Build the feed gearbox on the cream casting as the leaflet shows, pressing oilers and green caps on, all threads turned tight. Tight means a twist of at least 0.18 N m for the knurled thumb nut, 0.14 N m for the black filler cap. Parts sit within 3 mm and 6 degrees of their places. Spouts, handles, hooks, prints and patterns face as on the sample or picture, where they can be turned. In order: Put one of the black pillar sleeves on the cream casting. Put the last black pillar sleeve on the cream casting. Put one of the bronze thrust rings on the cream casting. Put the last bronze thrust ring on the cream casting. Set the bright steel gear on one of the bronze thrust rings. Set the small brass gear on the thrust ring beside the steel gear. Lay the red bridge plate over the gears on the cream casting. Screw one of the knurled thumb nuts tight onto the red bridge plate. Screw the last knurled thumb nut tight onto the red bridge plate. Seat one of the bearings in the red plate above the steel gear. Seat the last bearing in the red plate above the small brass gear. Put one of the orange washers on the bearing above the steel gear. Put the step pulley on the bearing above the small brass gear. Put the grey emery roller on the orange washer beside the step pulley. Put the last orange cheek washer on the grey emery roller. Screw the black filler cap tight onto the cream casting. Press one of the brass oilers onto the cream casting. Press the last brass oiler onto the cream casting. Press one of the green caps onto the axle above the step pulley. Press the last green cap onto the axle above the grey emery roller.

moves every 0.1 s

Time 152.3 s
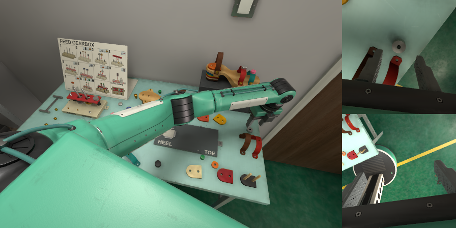C552 R642543280501600499589499454110e646518193 L596657349500600500599500513052e504603331 E527552

L498501500
hold
hold
hold
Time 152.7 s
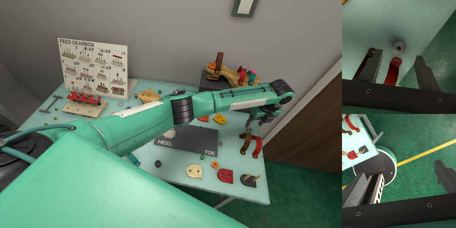C552 R642543280501600499589499454110e646518193 L596658349500600500599500513052e504604330 E527552

hold
L497499501
L497500501
hold
hold
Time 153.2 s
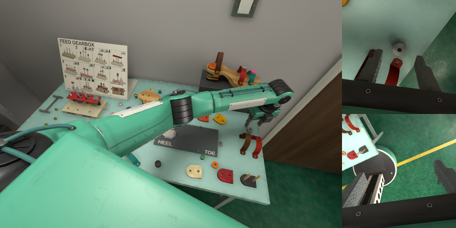C552 R642543280501600499589499454110e646518193 L595658349500600500599500513052e503604331 E527552

hold
L499506499500500500485
L498514499
L498518499
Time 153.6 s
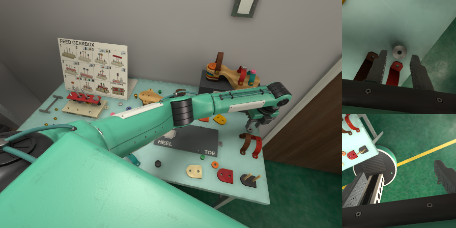C552 R642543280501600499589499454110e646518193 L595662349500600500599500513037e504605330 E527552

L499517499
L499515499
L498512499
L498507499
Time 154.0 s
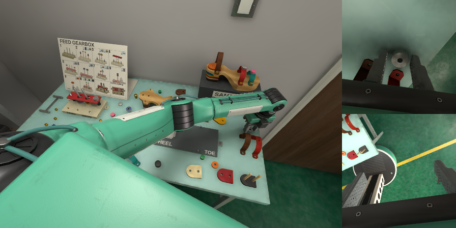C552 R642543280501600499589499454110e646518193 L595669349500600500599500513037e504607328 E527552

hold
hold
L499498499500500500462
hold
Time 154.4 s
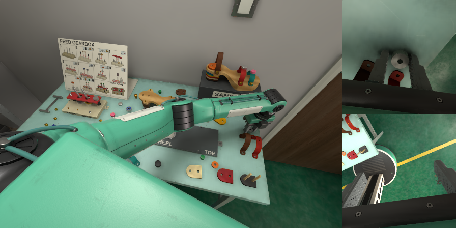C552 R642543280501600499589499454110e646518193 L595669349500600500599500513024e504607327 E527552

hold
hold
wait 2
L497484500e499493506
L494469501e494490512
